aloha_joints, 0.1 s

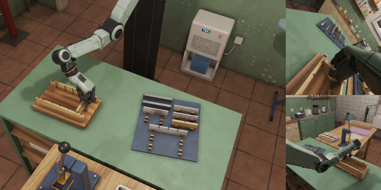R joints 39 39 63 39 -101 -108, 637 -293 95, 22 -9 -97, 31 95 -2, 8, tips 19 43 149, 30 70 150, 8 69 150, -13 51 67. Torso joints 730. Base. Camera 1602 -65 1333, -64 4 -77, -2 100 7
[0.683, 0.681, 1.092, 0.679, -1.765, -1.877, 0.07, 0.019, 0.043, 0.149, 0.030, 0.070, 0.150, 0.008, 0.069, 0.150, -0.013, 0.051, 0.067, 0.730, 0.000, 0.000, 0.000]

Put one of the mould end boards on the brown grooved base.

[0.682, 0.675, 1.060, 0.675, -1.733, -1.903, 0.00, 0.019, 0.052, 0.146, 0.030, 0.066, 0.148, 0.008, 0.064, 0.147, -0.013, 0.051, 0.067, 0.730, 0.000, 0.000, 0.000]
